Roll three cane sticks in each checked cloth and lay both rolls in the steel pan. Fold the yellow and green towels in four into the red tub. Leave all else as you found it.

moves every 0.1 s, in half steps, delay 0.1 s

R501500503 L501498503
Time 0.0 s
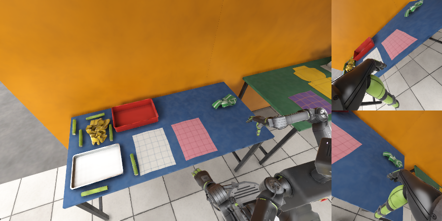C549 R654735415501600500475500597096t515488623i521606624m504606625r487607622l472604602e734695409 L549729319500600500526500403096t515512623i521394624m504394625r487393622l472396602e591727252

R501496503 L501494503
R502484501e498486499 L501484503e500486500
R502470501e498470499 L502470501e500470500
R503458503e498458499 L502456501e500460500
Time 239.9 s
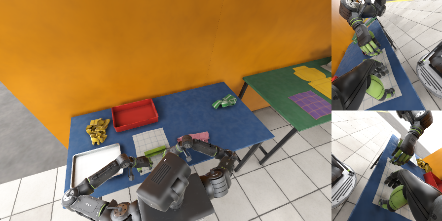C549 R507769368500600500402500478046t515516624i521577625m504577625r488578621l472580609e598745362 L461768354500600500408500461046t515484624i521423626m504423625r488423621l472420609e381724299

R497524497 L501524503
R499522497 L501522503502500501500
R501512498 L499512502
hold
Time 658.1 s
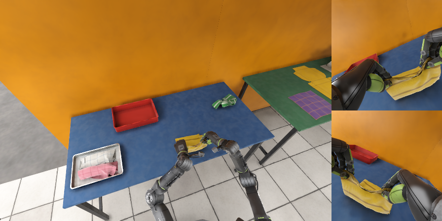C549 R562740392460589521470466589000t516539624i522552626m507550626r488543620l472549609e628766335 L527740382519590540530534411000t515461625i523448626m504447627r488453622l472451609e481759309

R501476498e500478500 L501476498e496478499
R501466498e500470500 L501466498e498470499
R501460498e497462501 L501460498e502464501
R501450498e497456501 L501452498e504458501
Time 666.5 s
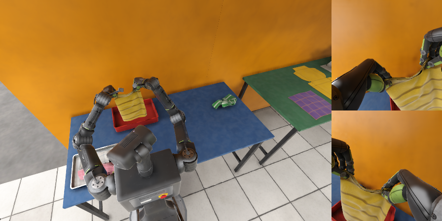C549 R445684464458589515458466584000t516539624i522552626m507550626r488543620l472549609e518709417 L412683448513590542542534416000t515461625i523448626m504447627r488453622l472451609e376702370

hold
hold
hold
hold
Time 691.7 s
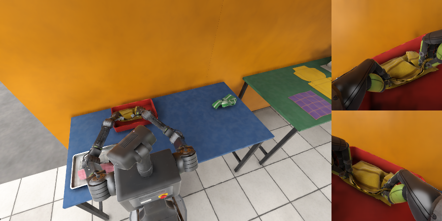C549 R435771477466593517474474593000t516539624i522552626m507550626r488543620l472549609e518747401 L400771467526591532526526407000t515462625i522450626m504448627r488453622l472451609e378743354

Rt500489500i499515500m498516500r498526503l499521501 Lt500513499i500482501m500486499r499474502l499478501
Rt500479501i500520500m500523501r498528502l500522500 Lt501519499i500478501m500483499r499473501l500477500
Rt500476501i500520499m500519500r500521501 Lt501521500i500479499m500486499r501481500l501486499
Rt500485500m500511500l501508499 Lt500511500m500490499r501493498l501492499
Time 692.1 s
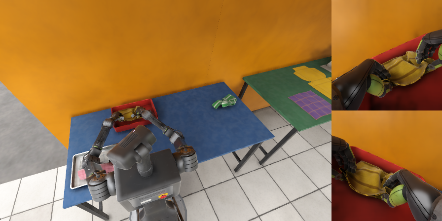C549 R435771477466593517474474593032t515523625i521570626m504570626r486571622l471572610e518747401 L400771467526591532526525407032t515477625i521430627m504431625r487427623l471428610e378743354

Rt500496500i500504499r501504499l501504499 Li500496499l501496499
hold
Rt500501500l501502500
hold
hold
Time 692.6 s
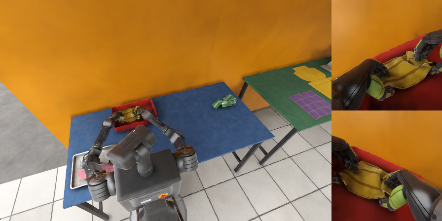C549 R435771477466593517474474593040t515519624i521574625m504574625r487575621l472577609e518747401 L400771467526591532526526407040t515481624i521426626m504426625r488426621l472424609e378743354

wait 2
R501498496
L503496497
R503498497 L504496495
R504496495 L502496494
L502498494
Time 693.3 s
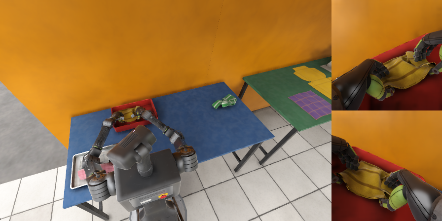C549 R435771477466593517474474593040t515519624i521574625m504574625r487575621l472577609e518748400 L400771467526591532526526407040t515481624i521426626m504426625r488426621l472424609e378743354

R502496494 L502496494
R503496493 L503496493
R505496491 L504494491
R505496491 L504494491
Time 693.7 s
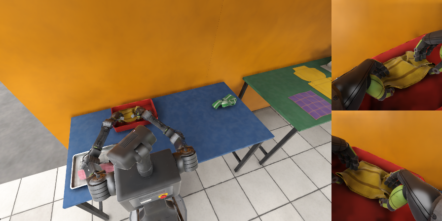C549 R435771476466593517474474593040t515519624i521574625m504574625r487575621l472577609e518748400 L400770466526591532526526407040t515481624i521426626m504426625r488426621l472424609e378744353

R503496493
hold
R501496498
hold
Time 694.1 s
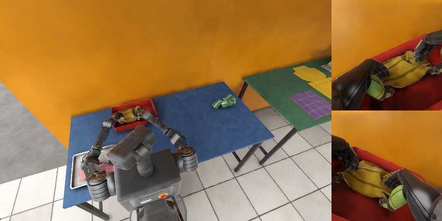C549 R436770474466593517474474593040t515519624i521574625m504574625r487575621l472577609e519749400 L400770465526591532526525407040t515481624i521426626m504426625r488426621l472424609e377744353

L503496497
hold
hold
R503494493 L503494493
R505490487 L504490489
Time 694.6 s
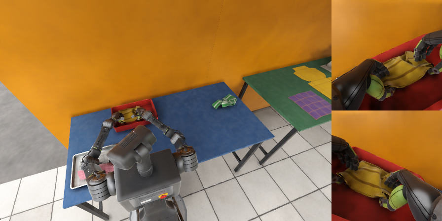C549 R436770474466593517474474593040t515519624i521574625m504574625r487575621l472577609e519749400 L401770465526591532526526407040t515481624i521426626m504426625r488426621l472424609e377744353

R507484488 L503486486
R507478488 L506480485
R505472487 L505472487
R505464487 L504464489
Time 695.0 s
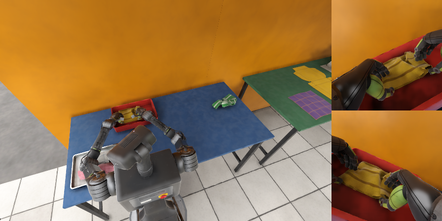C549 R437767472466593517474474593040t515519624i521574625m504574625r487575621l472577609e521749400 L401766462526591532526526407040t515481624i521426626m504426625r488426621l472424609e375744351

R504454489 L504456489
R505450491e504480517 L504450489
R511450494 L504448489
R519450495 L502450488e487478506
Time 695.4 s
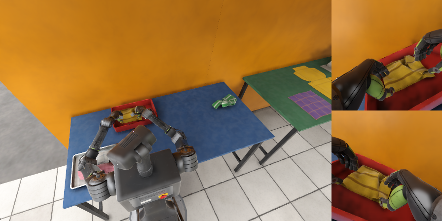C549 R438757470466593517474474593040t515519624i521574625m504574625r487575621l472577609e522746402 L402757460526591532526526407040t515481624i521426626m504426625r488426621l472424609e373741352

R532450500 L502450490
R543450504 L500448489
R553446508 L500448489
R556448511 L499450491
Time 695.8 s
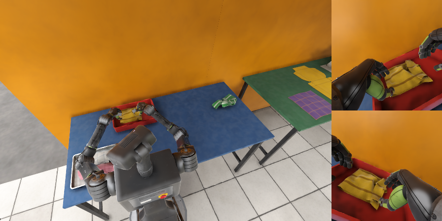C549 R445747470466593517474474593040t515519624i521574625m504574625r487575621l472577609e528742405 L402746458526591532526526407040t515481624i521426626m504426625r488426621l472424609e371736353

R538468506 L500466494
hold
hold
hold
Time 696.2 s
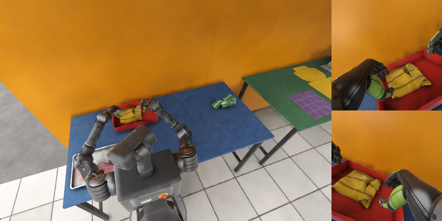C549 R451741472466593517474474593040t515519624i521574625m504574625r487575621l472577609e531741406 L402741457526591532526526407040t515481624i521426626m504426625r488426621l472424609e370735353

hold
hold
R501498498
R498498499
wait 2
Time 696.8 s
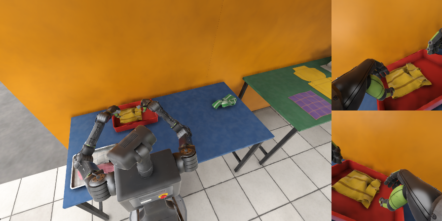C549 R451742472466593517474474593040t515519624i521574625m504574625r487575621l472577609e530741406 L402741457526591532526526407040t515481624i521426626m504426625r488426621l472424609e370735353

hold
B500499500
B500495500
B500488500
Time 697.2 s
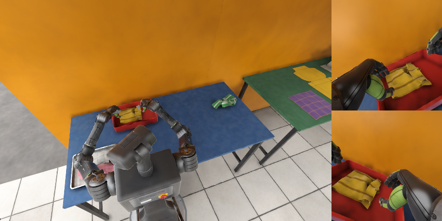C549 R451742472467593517474474593040t515519624i521574625m504574625r487575621l472577609e531741406 L402741457526591532526526407040t515481624i521426626m504426625r488426621l472424609e370735353

B499482500
B499476500
R507498498 B499470499
B499465499
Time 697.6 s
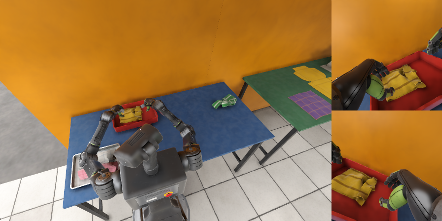C549 R459742474467593517474474593040t515519624i521574625m504574625r487575621l472577609e538741408 L410741459526591532526526407040t515481624i521426626m504426625r488426621l472424609e377735355

B499460500
B499455500
B499451499
B498446499
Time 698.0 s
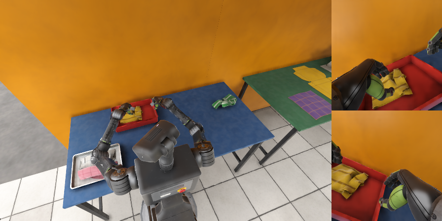C549 R480742480467593517474474593040t515519624i521574625m504574625r487575621l472577609e560741414 L431741465526591532526526407040t515481624i521426626m504426625r488426621l472424609e399735362

B498442499
B498439500
B499437499
B498434499
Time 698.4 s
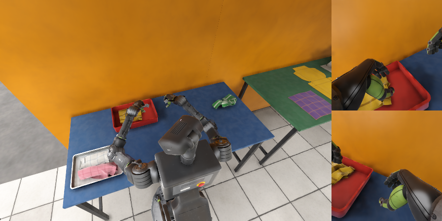C549 R502742486467593517474474593040t515519624i521574625m504574625r487575621l472577609e579741419 L453741471526591532526526407040t515481624i521426626m504426625r488426621l472424609e418735367

B498432499
B498430500
B498429499
B498429499
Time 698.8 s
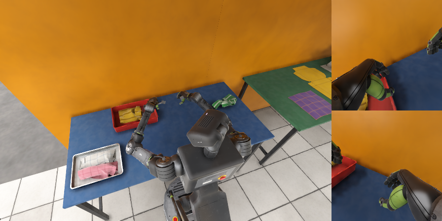C549 R535742495467593517475474593040t515519624i521574625m504574625r487575621l472577609e615741429 L486741481526591532525526407040t515481624i521426626m504426625r488426621l472424609e454735377

B498429499
B498430499
B498432499
B498433499
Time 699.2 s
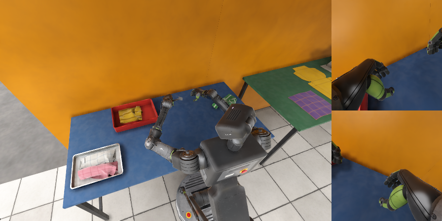C549 R566742503467593517475474593040t515519624i521574625m504574625r487575621l472577609e645741437 L516741489526591532525526407040t515481624i521426626m504426625r488426621l472424609e484735386

B498435500
B498437500
B498441499
B499444499
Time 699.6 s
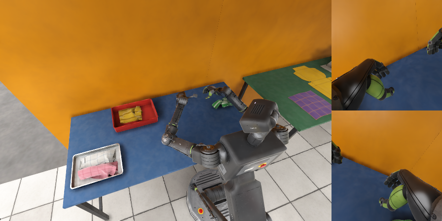C549 R590742510467593517475474593040t515519624i521574625m504574625r487575621l472577609e665741442 L540741496526591532525526407040t515481624i521426626m504426625r488426621l472424609e504735391

B499448499
B499453500
B499458500
B499463500
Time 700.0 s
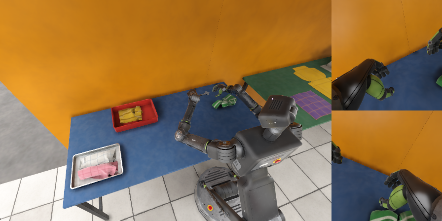C549 R611742516466593517475474593040t515519624i521574625m504574625r487575621l472577609e688741448 L562741502526591532525526407040t515481624i521426626m504426625r488426621l472424609e526735398

B499468499
B499474499
B499480500
B499486500
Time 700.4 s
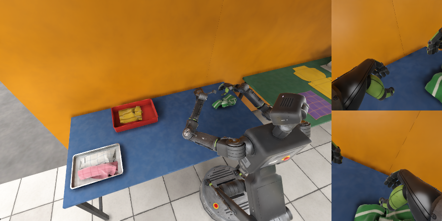C549 R624742519466593517475474593040t515519624i521574625m504574625r487575621l472577609e702741452 L575741505526591532524526406040t515481624i521426626m504426625r488426621l472424609e540735402

B500491500
hold
hold
hold
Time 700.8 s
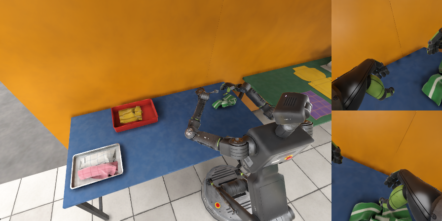C549 R627742520467593517475474593040t515519624i521574625m504574625r487575621l472577609e706741453 L578741506526591532525526406040t515481624i521426626m504426625r488426621l472424609e545735403

hold
hold
hold
hold
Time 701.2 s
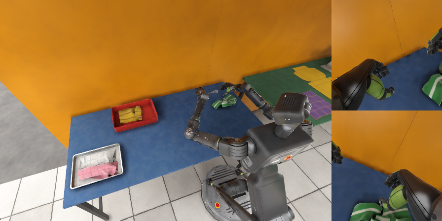C549 R627742520467593517475474593040t515519624i521574625m504574625r487575621l472577609e706741453 L577741506527591532525526407040t515481624i521426626m504426625r488426621l472424609e544735403

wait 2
B500500495
B501500484
B502501470
B502501457
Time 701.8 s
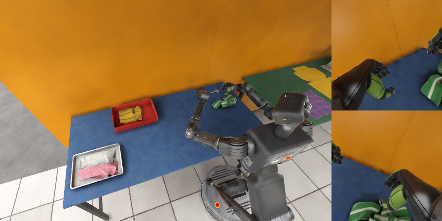C549 R632742521467593518478474594040t515519624i521574625m504574625r487575621l472577609e710741451 L582741508528591531522526406040t515481624i521426626m504426625r488426621l472424609e546735408

B503502446
B503502437
B504502430
B504501427
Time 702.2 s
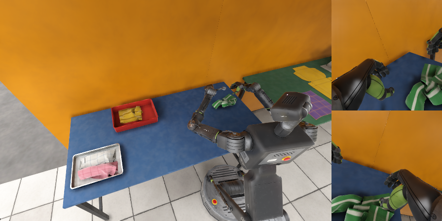C549 R658742523471593524495474596040t515519624i521574625m504574625r487575621l472577609e724741440 L607741519533591526505526403040t515481624i521426626m504426625r488426621l472424609e556735428

B504502426
B504502429
B504502434
B503501443
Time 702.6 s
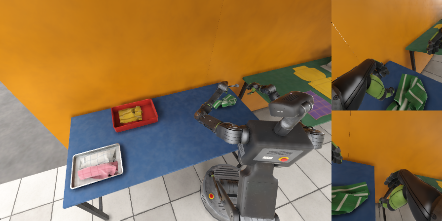C549 R689742520476593529514474596040t515519624i521574625m504574625r487575621l472577609e735741427 L638741526537591519486525404040t515481624i521426626m504426625r488426621l472424609e567735444

B502501453
B502501465
B501501478
B500500491
